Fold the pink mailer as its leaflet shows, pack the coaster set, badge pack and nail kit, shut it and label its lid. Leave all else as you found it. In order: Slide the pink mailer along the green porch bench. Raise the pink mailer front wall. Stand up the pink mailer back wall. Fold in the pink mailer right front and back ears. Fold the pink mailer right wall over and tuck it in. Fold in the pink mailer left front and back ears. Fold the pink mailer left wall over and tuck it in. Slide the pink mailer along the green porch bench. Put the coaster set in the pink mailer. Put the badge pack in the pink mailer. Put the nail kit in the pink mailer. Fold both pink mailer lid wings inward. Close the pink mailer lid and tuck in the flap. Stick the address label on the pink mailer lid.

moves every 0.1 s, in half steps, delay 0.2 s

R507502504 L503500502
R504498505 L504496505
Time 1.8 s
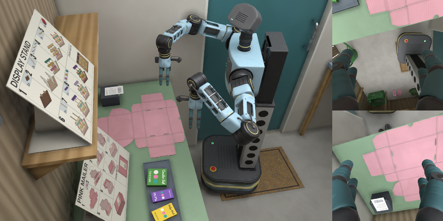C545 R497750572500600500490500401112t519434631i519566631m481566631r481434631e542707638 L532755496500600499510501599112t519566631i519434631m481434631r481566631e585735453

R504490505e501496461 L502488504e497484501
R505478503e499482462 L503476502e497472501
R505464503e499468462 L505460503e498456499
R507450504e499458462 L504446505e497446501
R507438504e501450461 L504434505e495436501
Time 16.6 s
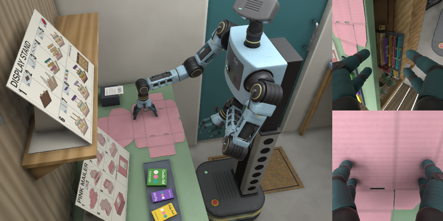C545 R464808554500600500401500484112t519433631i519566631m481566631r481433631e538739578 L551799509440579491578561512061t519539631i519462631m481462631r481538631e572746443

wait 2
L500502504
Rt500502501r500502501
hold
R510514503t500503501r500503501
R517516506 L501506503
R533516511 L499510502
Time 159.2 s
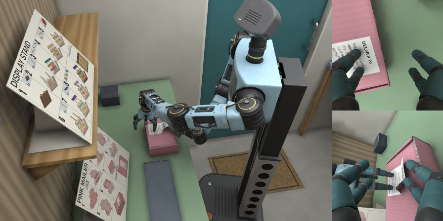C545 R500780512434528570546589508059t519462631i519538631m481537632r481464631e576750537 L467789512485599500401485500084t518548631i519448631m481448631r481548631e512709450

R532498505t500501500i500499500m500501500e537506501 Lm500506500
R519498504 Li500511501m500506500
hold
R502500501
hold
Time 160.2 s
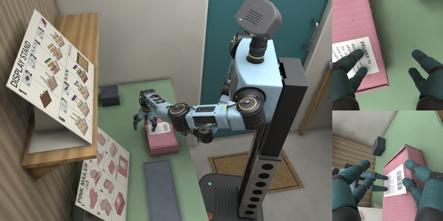C545 R508779513435528571546588508057t519464631i519536631m481536631r481464631e585752537 L467789512485599500401485500079t518548631i519453631m481454631r481548631e512709450

Li500507501
Li500506501m500499500
Li500504501
Li500503501
hold
R502500501 Li500502501
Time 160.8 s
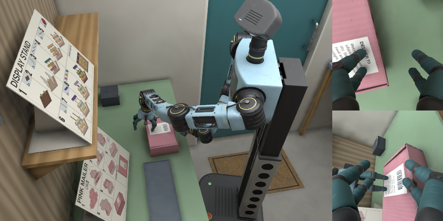C545 R507779513435528571546588508057t519464631i519536631m481536631r481464631e584752537 L467789512485599500401485500076t518548631i519456631m481453631r481548631e512709450

R506494513e516502508 Li500501501
R510488530t500496500i500505500m500505500r500495500e532504517 Li500500501m500499500
R510480548495498504500t500493500i500507500m500508500r500493500e542506539 L505508499
R507478565489496507500t500494500i500506500m500507500 L512508500i500499500
R498478576480494514500 L522506502i500498500
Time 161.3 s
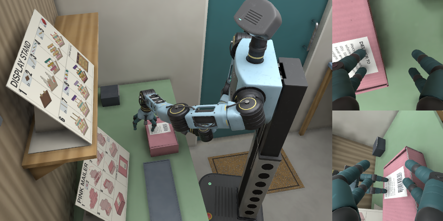C545 R508778515435528570546588508060t519462631i519538631m481537631r481462631e586752538 L467789512485599500401485500076t518548631i519456632m481452631r481548631e512709450

R491478584471492517500 L530506504i500495500e494496487
R485480587466490521500 L541506506i500493500m500497500
R482478587463490522500 L547506507i500491500m500496500
R477478589466488521500 L551506508i500490499m500495499
R470476592471488517500 L552506506i500489499
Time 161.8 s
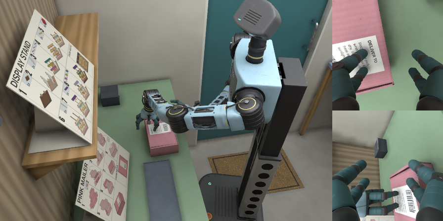C545 R506774531428533561537593494069t519457631i519542631m481543631r481458631e595752553 L471789513484599500401484500074t518548631i519458632m481455631r481548631e511708448

R459474599480488509500 L551506508i500490499m500496499
R449472603487488502500 L551506508i500490499m500497500
R449470595494490499500 L551504508m500500501
R456474581497492498500 L550504507
R471482555498494499500 L540498503m500500501
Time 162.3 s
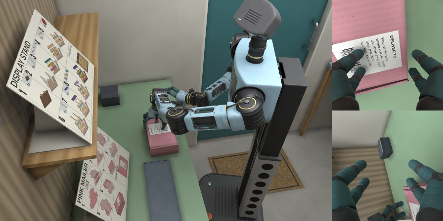C545 R498770551421536549531593481069t519457631i519543631m481543631r481458631e598747573 L481789514483599500401483501081t518548631i519451631m481451631r481548631e511708446

R485488528 L528490500m500498500
L517474487i500502500
L510456468i500505500
L506444436i500506501
L504436404499500497500e478456398
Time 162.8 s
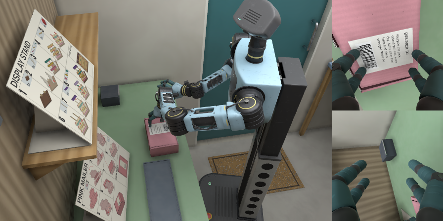C545 R494767560420538546532593481069t519457631i519543631m481543631r481458631e597743582 L487787515483599500401483500085t518548631i519447630m481452631r481548631e510708444

L505432384500498496500e484454380
L506430375e493450372
L506434382499500495500
L505442395499500495500
L504460428
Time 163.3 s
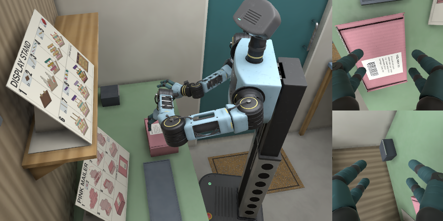C545 R493767559420537546532593481069t519457631i519543631m481543631r481458631e597742582 L487774495484599501401484500080t518548631i519452631m481451631r481548631e506700424

L503478460m500501500
L503490483
R502500501
hold
hold
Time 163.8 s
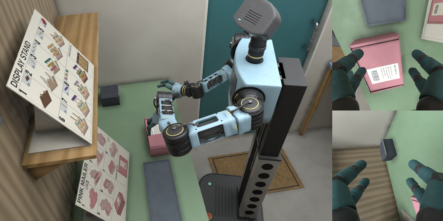C545 R493767559420537546532593481069t519457631i519543631m481543631r481458631e597743582 L488768484486599500401486500080t518548631i519452631m481452631r481548631e508695410

hold
hold
R505498499
hold
hold
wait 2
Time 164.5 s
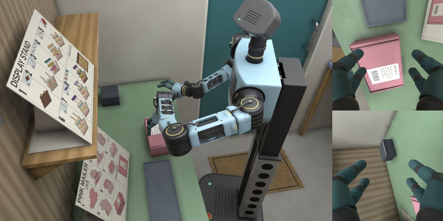C545 R494767559420537546532593481069t519457631i519543631m481543631r481458631e597742582 L488768484486599500401486500080t518548631i519452631m481452631r481548631e508695410

hold
hold
hold
hold
hold
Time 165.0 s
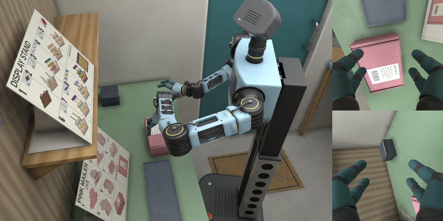C545 R494767559420537546532593481069t519457631i519543631m481543631r481458631e598742582 L488768484486599500401486500080t518548631i519452631m481452631r481548631e508695410

hold
hold
hold
hold
hold
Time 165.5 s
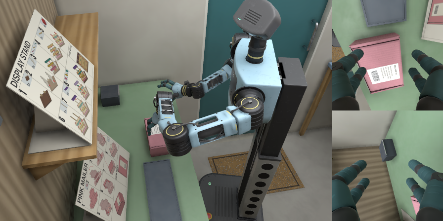C545 R494767559420537546532593481069t519457631i519543631m481543631r481458631e598742582 L488768484486599500401486500080t518548631i519452631m481452631r481548631e508695410

done
